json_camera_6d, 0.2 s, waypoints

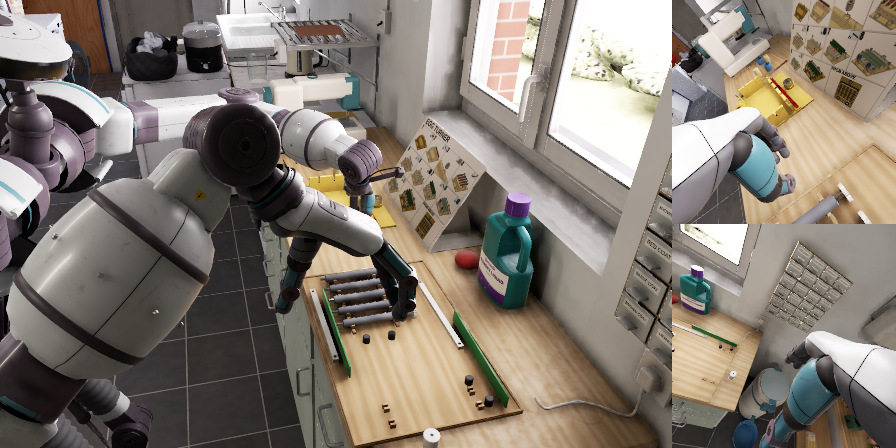R 7 96 692, -1 85 52, 100 -1 4, 119, tips 21 -14 152, 30 130 154, 6 130 155. L 73 11 1515, 4 93 37, 13 36 -92, 29, tips 21 -33 153, 29 -83 155, 6 -82 155. Base. Camera 922, 1 -85 -52
{"right": {"position": [0.007, 0.096, 0.692], "rotation": [-0.044, -0.523, 0.851, 0.999, -0.014, 0.043], "gripper": 0.119, "thumb": [0.021, -0.014, 0.152], "index": [0.030, 0.130, 0.154], "middle": [0.006, 0.130, 0.155]}, "left": {"position": [0.073, 0.011, 1.515], "rotation": [0.990, -0.090, 0.107, 0.133, 0.359, -0.924], "gripper": 0.029, "thumb": [0.021, -0.033, 0.153], "index": [0.029, -0.083, 0.155], "middle": [0.006, -0.082, 0.155]}, "base": [0.000, 0.000, 0.000]}

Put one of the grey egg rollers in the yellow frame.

{"right": {"position": [0.007, 0.097, 0.691], "rotation": [-0.044, -0.521, 0.853, 0.999, -0.015, 0.042], "gripper": 0.119, "thumb": [0.021, -0.013, 0.152], "index": [0.030, 0.130, 0.154], "middle": [0.006, 0.130, 0.155]}, "left": {"position": [0.063, 0.044, 1.469], "rotation": [0.989, -0.085, 0.122, 0.145, 0.351, -0.925], "gripper": 0.030, "thumb": [0.022, -0.033, 0.153], "index": [0.029, -0.083, 0.155], "middle": [0.005, -0.083, 0.155]}, "base": [0.000, 0.000, 0.000]}
